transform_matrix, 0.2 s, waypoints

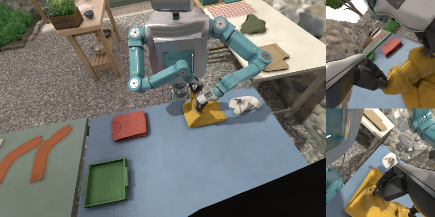R 296 84 168, 1 -17 -99, -9 98 -17, 0, tips 16 43 122, 20 57 125, 4 52 123. L 436 108 170, 5 -17 -98, -26 95 -18, 0, tips 14 -40 125, 21 -53 125, 3 -51 126. Base. Camera 996 -7 938, -60 -11 -80, -2 99 -12
right matrix: -0.996 -0.089 0.010 0.296 -0.090 0.982 -0.166 0.084 0.005 -0.166 -0.986 0.168; gripper: 0.000; thumb: 0.016 0.043 0.122; index: 0.020 0.057 0.125; middle: 0.004 0.052 0.123
left matrix: -0.963 -0.263 0.051 0.436 -0.268 0.948 -0.169 0.108 -0.004 -0.176 -0.984 0.170; gripper: 0.000; thumb: 0.014 -0.040 0.125; index: 0.021 -0.053 0.125; middle: 0.003 -0.051 0.126
base: 0.000 0.000 0.000

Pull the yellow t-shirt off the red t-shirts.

right matrix: -0.996 -0.089 0.012 0.292 -0.089 0.979 -0.181 0.106 0.004 -0.181 -0.983 0.158; thumb: 0.019 0.069 0.109; index: 0.020 0.035 0.115; middle: 0.005 0.045 0.120
left matrix: -0.962 -0.268 0.056 0.432 -0.274 0.945 -0.180 0.130 -0.005 -0.188 -0.982 0.159; thumb: 0.020 -0.076 0.107; index: 0.019 -0.030 0.114; middle: 0.005 -0.039 0.119
